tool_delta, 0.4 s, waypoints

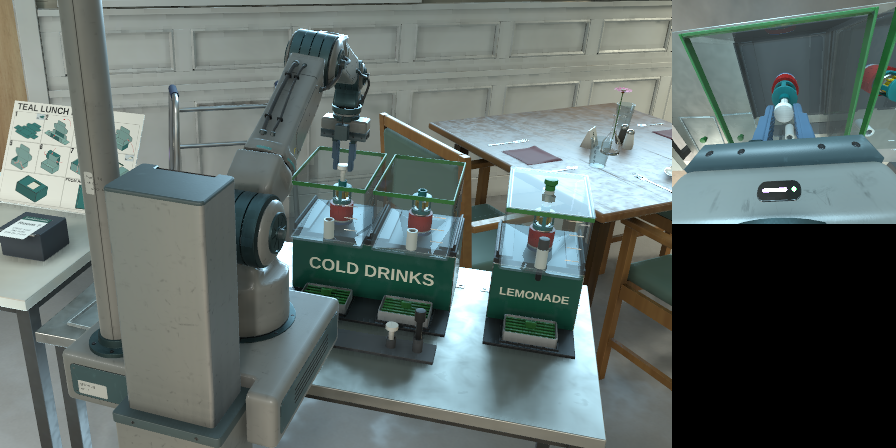R 36 600 1645, -2 100 1, 96 3 -27, 26. Base. Camera 1620, 1 42 91, 100 -3 0

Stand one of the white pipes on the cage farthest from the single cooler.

R500500503500499500514 B500500500
